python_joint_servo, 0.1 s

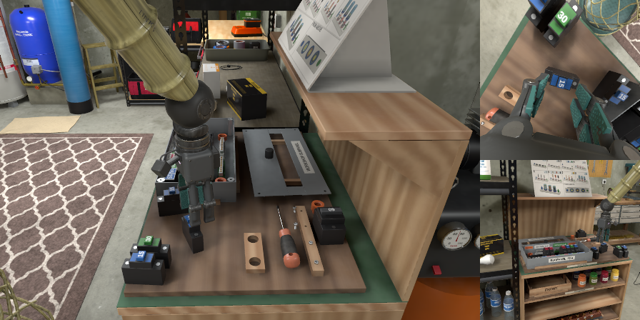R joints 148 18 5 117 -32 -35 22, 648 -285 104, 0 0 -100, 1 100 0, 52. Torso joints 643. Camera 471 -845 558, 38 77 -50, 90 -44 1
arm.servo_j([2.584, 0.306, 0.080, 2.050, -0.550, -0.607, 0.384])
arm.gripper.move(0.052)
torso.move(0.643)

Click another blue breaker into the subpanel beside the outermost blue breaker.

arm.servo_j([2.562, 0.312, 0.079, 2.054, -0.569, -0.577, 0.390])
